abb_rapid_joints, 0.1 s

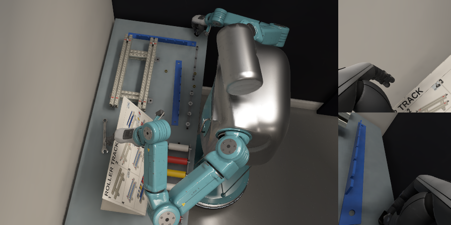R joints -47 29 41 118 31 -50 29, 218 -553 809, 0 0 -100, 79 -62 0, 0, tips 15 37 124, 16 54 125, 6 44 71. L joints 71 49 -32 134 64 -115 59, 419 236 1142, 0 0 -100, -100 0 0, 96, tips 15 12 123, 21 -106 124, 4 -106 125. Torso joints 328. Base. Camera 262 657 2365, 2 -42 -91, -99 -14 4
T_ROB_R: MoveAbsJ [-46.6,29.1,40.8,117.8,31.4,-49.7,29.1], vmax, fine, tool0;
T_ROB_R: g_MoveTo 0.0;
T_ROB_R: Set_thumb [15.1,36.9,123.9];
T_ROB_R: Set_index [16.3,54.4,125.0];
T_ROB_R: Set_middle [6.1,43.6,71.0];
T_ROB_L: MoveAbsJ [70.6,49.3,-32.1,134.4,64.3,-115.3,59.5], vmax, fine, tool0;
T_ROB_L: g_MoveTo 96.0;
T_ROB_L: Set_thumb [15.2,12.0,123.1];
T_ROB_L: Set_index [21.2,-105.7,124.2];
T_ROB_L: Set_middle [4.1,-106.2,125.3];
Set_torso [328.4];
Set_base [0.0,0.0,0.0];

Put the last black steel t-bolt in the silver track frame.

T_ROB_R: MoveAbsJ [-48.1,30.6,42.0,122.0,33.2,-52.0,28.9], vmax, fine, tool0;
T_ROB_R: g_MoveTo 0.1;
T_ROB_R: Set_thumb [16.0,46.4,120.8];
T_ROB_R: Set_index [18.2,44.5,121.3];
T_ROB_R: Set_middle [6.1,43.5,68.7];
Set_base [-0.2,-0.2,0.0];
